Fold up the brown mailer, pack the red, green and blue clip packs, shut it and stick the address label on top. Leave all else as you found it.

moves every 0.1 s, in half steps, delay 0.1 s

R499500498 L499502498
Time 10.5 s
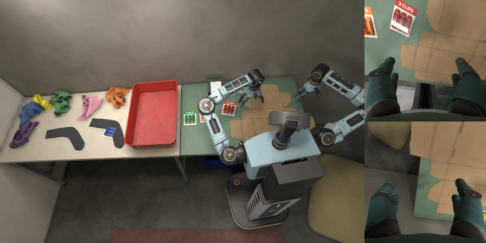C558 R652806464500600500401500485112t519434631i519566631m481566631r481434631e699763404 L564791453500600500599500514112t519566631i519434631m481434631r481566631e496749421

R499496498 L499496498
R499482498e500482500 L499482498e500482500
R499464498e500462500 L498464496e500462500
R498444496e500446500 L498446496e500444500
R498434496e498438501 L498436496e502436499
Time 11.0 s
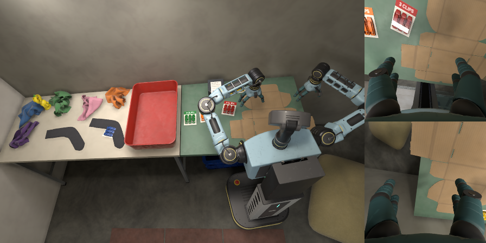C558 R652802464500600500401500485112t519434631i519566631m481566631r481434631e699759404 L564788453500600500599500514112t519566631i519434631m481434631r481566631e496745421

R498434496e498438501 L499434498e502438499
R499438498e499440503 L499438498e502440499
R497450499e500442500 L499450498e498444501
R497468499e500456500 L497468499e498458501
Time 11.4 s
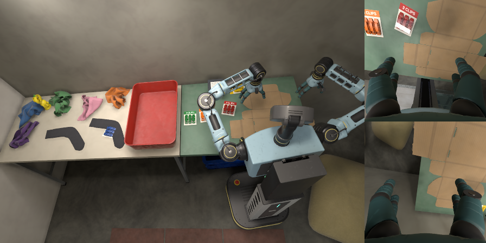C558 R653791464500600500401500485112t519434631i519566631m481566631r481434631e699749404 L564777453500600500599500514112t519566631i519434631m481434631r481566631e497735421

hold
hold
hold
hold
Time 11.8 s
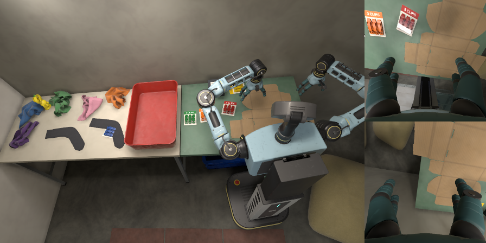C558 R652789464500600500401500485112t519434631i519566631m481566631r481434631e699746404 L564774453500600500599500514112t519566631i519434631m481434631r481566631e496732421

B498499499
B490497495
L500500496 B477494490
B463491484
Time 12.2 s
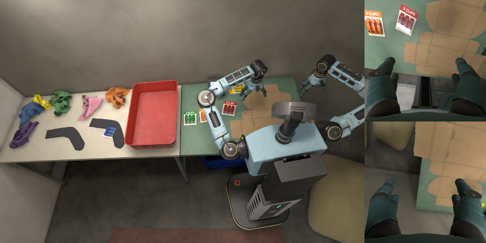C558 R655789460500600499401500487112t519434631i519566631m481566631r481434631e701746399 L567775451500600499599500513112t519566631i519434631m481434631r481566631e499732418

B452488478
B443486474
B438485474
B437485473
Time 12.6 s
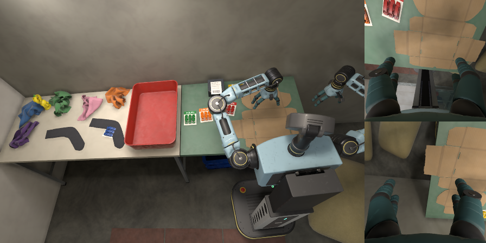C558 R672790435500600499400500494112t519434631i519566631m481566631r481434631e713747368 L584775432500600499600501506112t519566631i519434631m481434631r481566631e511732402

B439486472
B446487475
B456488479
B468491485
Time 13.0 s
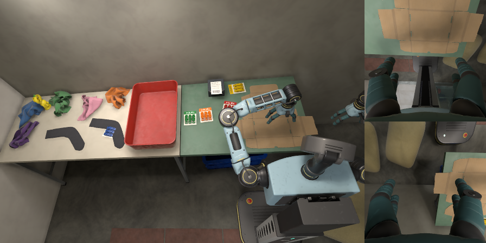C558 R687788400500600501400500502112t519434631i519566631m481566631r481434631e723748334 L599774404499600500600501498112t519566631i519434631m481434631r481566631e524731384

B481495491
hold
hold
hold
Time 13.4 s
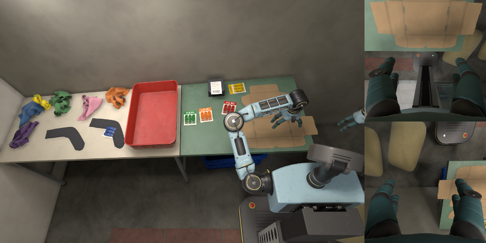C558 R688789398500600500400500502112t519434631i519566631m481566631r481434631e724748328 L599774402500600500600500497112t519566631i519434631m481434631r481566631e526731380

hold
hold
hold
hold
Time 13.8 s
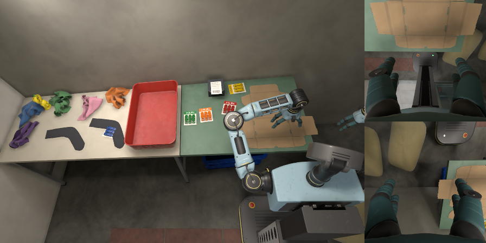C558 R688788397500600500400500502112t519434631i519566631m481566631r481434631e725748328 L600774402500600500600500497112t519566631i519434631m481434631r481566631e526731381

hold
hold
hold
L496502495
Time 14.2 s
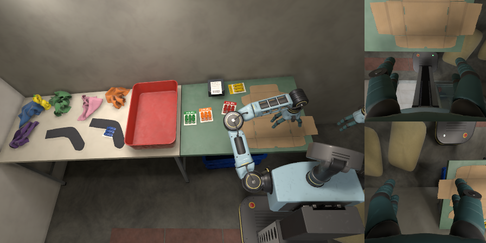C558 R688789398500600500400500502112t519434631i519566631m481566631r481434631e725748328 L600774402500600500600500497112t519566631i519434631m481434631r481566631e526731381

R497500497
R491500504502500504500
R480502515501498508500
R468502526501498517500e485484552
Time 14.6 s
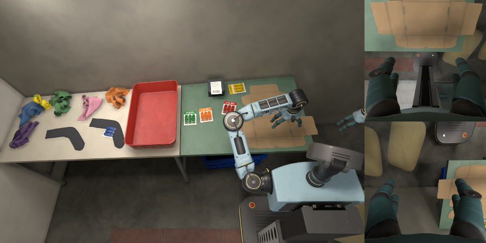C558 R687789399498600500400498502112t519434631i519566631m481566631r481434631e724748328 L599774402500600500600500497112t519566631i519434631m481434631r481566631e526731380

R451502538500496526500e481490564
R433502552501496534500e477496575
R413504562502496542500e474508582
R397504571503496553500e467518592
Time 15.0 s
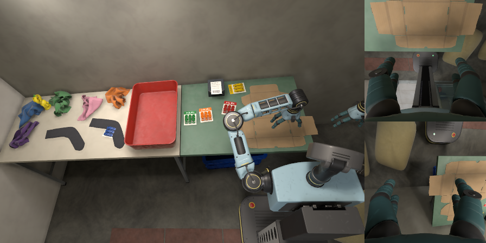C558 R678789406483598500402483500112t519434631i519566631m481566631r481434631e722747335 L599774402500600500600500497112t519566631i519434631m481434631r481566631e526731380

R383506577501498565500e465540593
R375506580501502575500e459556595
R375506585500510582500e455576588 Le511508506
R384506585497518590500e453592578
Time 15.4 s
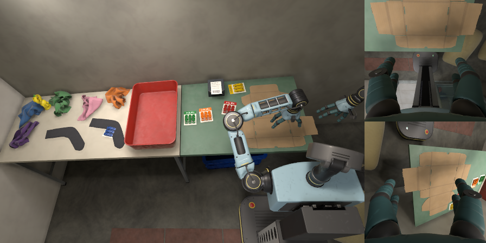C558 R658789420448586500414448500112t519434631i519566631m481566631r481434631e718754347 L599774402500600500600500497112t519566631i519434631m481434631r481566631e526731380

R404508586494526594500e450606566
R430514586490534595500e447616550
R461522583487542592500e447622533
R494536578483548585500e448620520
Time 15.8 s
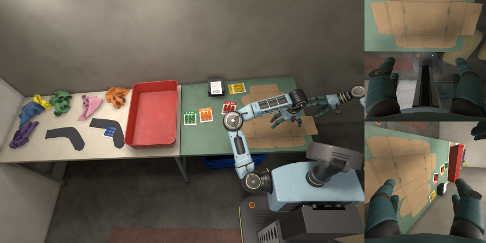C558 R644790434414550507451414514112t519434631i519566631m481566631r481434631e713771353 L599774402500600500600500497112t519566631i519434631m481434631r481566631e526731381

R519548570480552578500e449612508
R538556560479550565500e452596500
R547560545481546553500e455582497
R545554531485538541500e461566499
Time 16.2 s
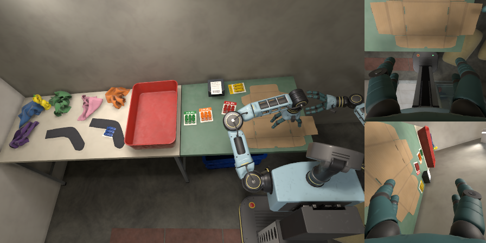C558 R648796446405517527492406532112t519434631i519566631m481566631r481434631e708786351 L599774402500600500600500497112t519566631i519434631m481434631r481566631e526731381

R536544518488528529500
R523526508494518516500
R511514500497510508500
R503504497
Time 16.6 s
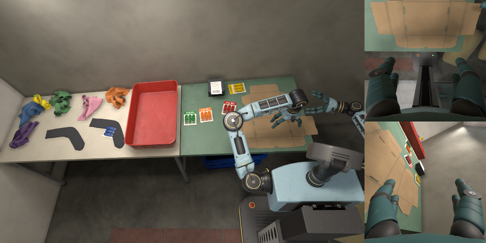C558 R653802449408507538509407537112t519434631i519566631m481566631r481434631e706792348 L599774402500600500600500497112t519566631i519434631m481434631r481566631e526732381

hold
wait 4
R499500492
hold
hold
